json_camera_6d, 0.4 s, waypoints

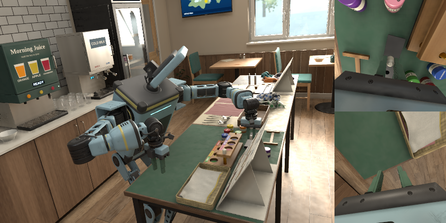R -37 261 1201, 11 94 33, 74 14 -65, 41. L 501 153 1571, 11 94 33, -88 -6 47, 19. Base. Camera 769, -12 -94 -33
{"right": {"position": [-0.037, 0.261, 1.201], "rotation": [0.659, -0.316, 0.683, 0.745, 0.144, -0.652], "gripper": 0.041}, "left": {"position": [0.501, 0.153, 1.571], "rotation": [-0.458, 0.346, -0.819, -0.882, -0.060, 0.468], "gripper": 0.019}, "base": [0.000, 0.000, 0.000]}

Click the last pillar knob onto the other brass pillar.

{"right": {"position": [-0.037, 0.261, 1.201], "rotation": [0.659, -0.316, 0.683, 0.744, 0.144, -0.652], "gripper": 0.041}, "left": {"position": [0.473, 0.090, 1.546], "rotation": [-0.458, 0.348, -0.818, -0.882, -0.062, 0.468], "gripper": 0.000}, "base": [0.000, 0.000, 0.000]}
